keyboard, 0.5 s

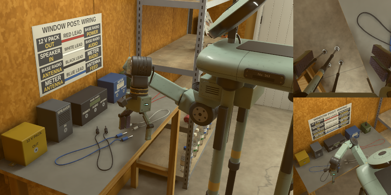R -24 541 939, -6 98 -17, -66 9 74, 120. Base. Camera 1531, 1 39 92, 100 -3 0

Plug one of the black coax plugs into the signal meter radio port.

> a15 w19 k1 e8 j3 x41
